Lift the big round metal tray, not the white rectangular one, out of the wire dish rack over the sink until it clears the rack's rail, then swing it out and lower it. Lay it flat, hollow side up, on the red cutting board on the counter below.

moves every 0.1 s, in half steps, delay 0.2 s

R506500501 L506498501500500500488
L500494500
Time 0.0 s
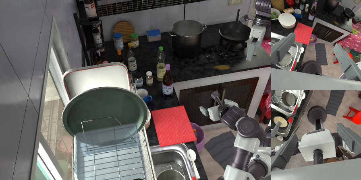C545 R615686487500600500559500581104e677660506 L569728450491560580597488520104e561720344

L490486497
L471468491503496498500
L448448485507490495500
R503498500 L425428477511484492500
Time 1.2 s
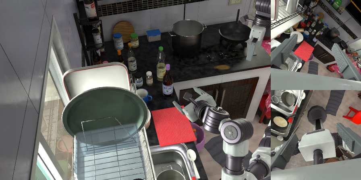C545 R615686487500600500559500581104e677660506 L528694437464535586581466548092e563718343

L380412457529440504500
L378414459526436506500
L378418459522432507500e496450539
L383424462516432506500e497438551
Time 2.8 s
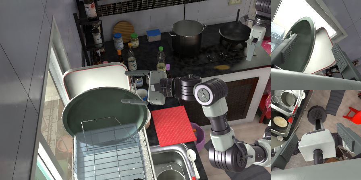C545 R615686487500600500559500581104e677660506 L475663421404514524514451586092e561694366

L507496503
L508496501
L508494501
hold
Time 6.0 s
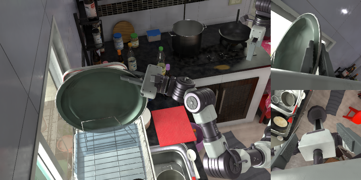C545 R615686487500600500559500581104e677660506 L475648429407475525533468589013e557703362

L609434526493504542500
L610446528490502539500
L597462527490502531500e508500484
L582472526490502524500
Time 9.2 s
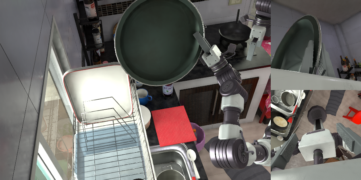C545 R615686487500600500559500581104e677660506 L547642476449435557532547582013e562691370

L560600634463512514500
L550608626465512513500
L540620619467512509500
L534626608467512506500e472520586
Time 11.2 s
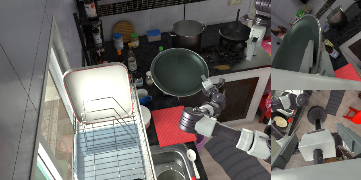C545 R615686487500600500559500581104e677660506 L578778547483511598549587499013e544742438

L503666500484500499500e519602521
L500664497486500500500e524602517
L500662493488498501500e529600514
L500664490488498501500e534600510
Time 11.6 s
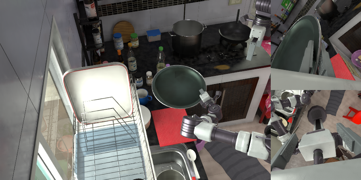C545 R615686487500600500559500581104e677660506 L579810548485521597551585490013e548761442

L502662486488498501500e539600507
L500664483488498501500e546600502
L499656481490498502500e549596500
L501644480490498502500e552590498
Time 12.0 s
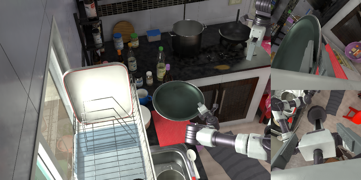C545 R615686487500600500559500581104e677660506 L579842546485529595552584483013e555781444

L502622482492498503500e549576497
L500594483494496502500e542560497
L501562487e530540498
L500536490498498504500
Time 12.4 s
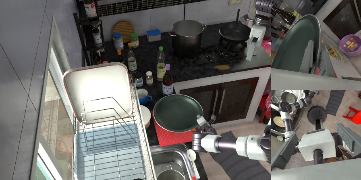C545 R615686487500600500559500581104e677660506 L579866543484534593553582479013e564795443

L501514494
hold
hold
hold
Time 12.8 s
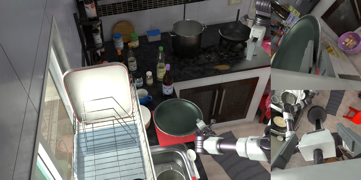C545 R615686487500600500559500581104e677661506 L579872542483535592553582478013e566799443

hold
hold
L499496498
L496498498
L492498496
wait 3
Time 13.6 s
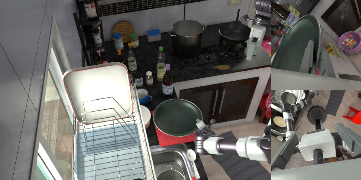C545 R615686487500600500559500581104e677661506 L578872542483536592553582478013e566798442

hold
L502502499
L502512499501500502500e513518491
L500530497503500500500e526534484
L499544496502500499500e536546485
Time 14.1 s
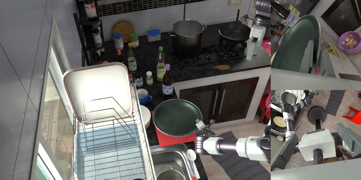C545 R615686487500600500559500581104e677660506 L578872542483535592553582478013e566800442

L497554495503498498500e546548492
L496556498e555544498
L495548496503498500500
L493536497501500502500
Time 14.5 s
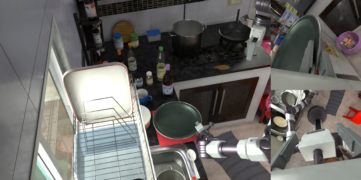C545 R615686487500600500559500581104e677660506 L577881542485535592555580479013e574808440

L493522497
L496512498
L500504497
hold
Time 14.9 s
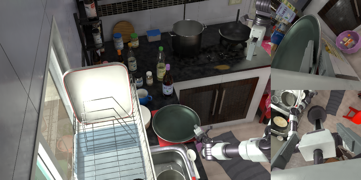C545 R615686487500600500559500581104e677660506 L576888542485535593555581479013e580813440

L500500497
hold
hold
hold
L500502497501500494533
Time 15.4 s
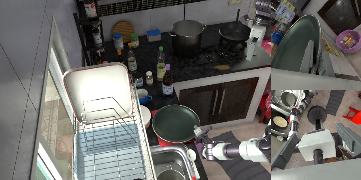C545 R615686487500600500559500581104e677660506 L576889542484535593554581479013e581813440

L500504497
L502508496
L505504497
L512496489
L521480478500500497500
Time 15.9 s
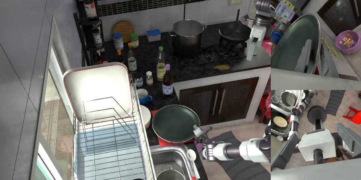C545 R616686487500600500559500581104e677660506 L576890541485535592556580479031e582814440

L535458456501496492500
L550440438504494485500
L554428428506492477500
L554420428507490471500
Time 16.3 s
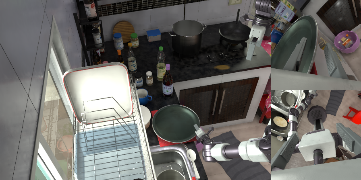C545 R615686488500600499559500581104e677660506 L580885536485535592559578480046e573810435

L545426442505490472500
L533440460506492477500
L518464480
hold
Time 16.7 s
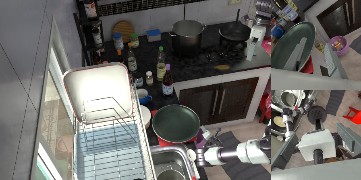C545 R615686487500600500559500581104e677660506 L589872524485536592573567486046e564805428

L503494500502500499500
hold
hold
hold
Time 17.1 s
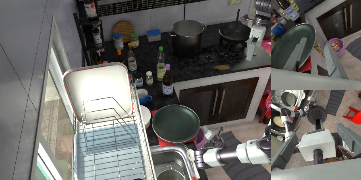C545 R615686487500600500559500581104e677660506 L590869522485535592576564488046e563805427

hold
hold
hold
hold
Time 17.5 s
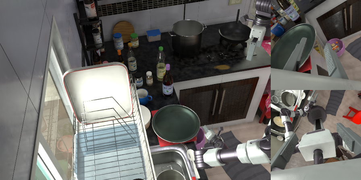C545 R615686487500600500559500581104e677660506 L591869522485535593576564488046e563805426

hold
hold
hold
hold
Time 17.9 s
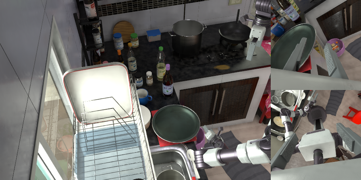C545 R615686487500600500559500581104e677660506 L591869522485535593576564488046e563805427

hold
hold
hold
hold
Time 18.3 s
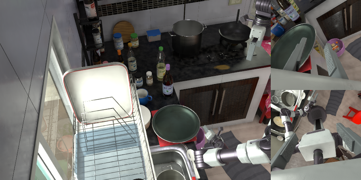C545 R615686487500600500559500581104e677660506 L591869522485535593576564488046e563805427

done
